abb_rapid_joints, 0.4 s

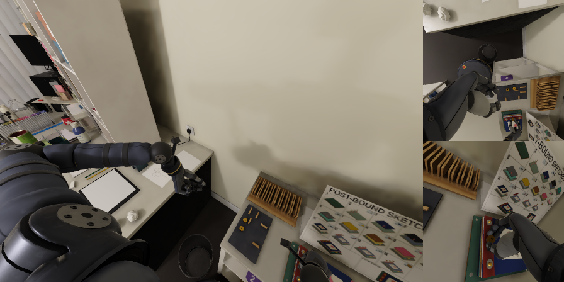R joints -2 31 -38 108 -14 -76 78, 407 -224 63, 0 1 -100, 87 -50 0, 12, tips 16 32 124, 25 60 125, 6 60 125, -10 43 56, -22 42 51. L joints 30 83 -48 132 83 -59 156, 387 235 305, 33 -81 -49, 18 -45 87, 17, tips 15 -31 125, 24 -62 126, 6 -63 125, -10 -40 66, -21 -39 60. Torso joints 866. Base. Camera 124 41 808, 67 37 -64, 48 -88 0
T_ROB_R: MoveAbsJ [-2.4,31.1,-38.1,108.1,-13.5,-75.5,77.8], vmax, fine, tool0;
T_ROB_R: g_MoveTo 12.5;
T_ROB_R: Set_thumb [15.5,32.3,123.9];
T_ROB_R: Set_index [24.5,59.6,125.3];
T_ROB_R: Set_middle [5.8,59.9,124.8];
T_ROB_R: Set_ring [-10.3,42.9,55.8];
T_ROB_R: Set_little [-21.9,41.9,50.7];
T_ROB_L: MoveAbsJ [29.6,83.2,-47.7,131.8,82.8,-58.7,156.5], vmax, fine, tool0;
T_ROB_L: g_MoveTo 16.6;
T_ROB_L: Set_thumb [14.8,-30.9,124.6];
T_ROB_L: Set_index [24.0,-62.3,125.6];
T_ROB_L: Set_middle [6.4,-62.7,125.0];
T_ROB_L: Set_ring [-9.5,-40.3,66.3];
T_ROB_L: Set_little [-21.0,-38.8,59.9];
Set_torso [866.5];
Set_base [0.0,0.0,0.0];

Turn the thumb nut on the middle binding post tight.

T_ROB_R: MoveAbsJ [1.2,11.5,-29.5,97.5,-25.8,-100.8,99.8], vmax, fine, tool0;
T_ROB_R: g_MoveTo 0.0;
T_ROB_R: Set_thumb [18.5,47.2,119.0];
T_ROB_R: Set_index [22.2,49.7,122.4];
T_ROB_R: Set_middle [5.8,54.7,122.8];
T_ROB_R: Set_ring [-10.5,43.1,55.7];
T_ROB_R: Set_little [-21.2,41.1,51.2];
T_ROB_L: MoveAbsJ [29.6,83.0,-47.8,131.9,82.6,-58.8,156.8], vmax, fine, tool0;
T_ROB_L: g_MoveTo 16.5;
T_ROB_L: Set_thumb [15.5,-31.5,123.8];
T_ROB_L: Set_index [24.0,-62.2,125.6];
T_ROB_L: Set_middle [6.4,-62.8,125.0];
T_ROB_L: Set_ring [-9.5,-40.4,66.4];
T_ROB_L: Set_little [-20.8,-38.8,59.9];
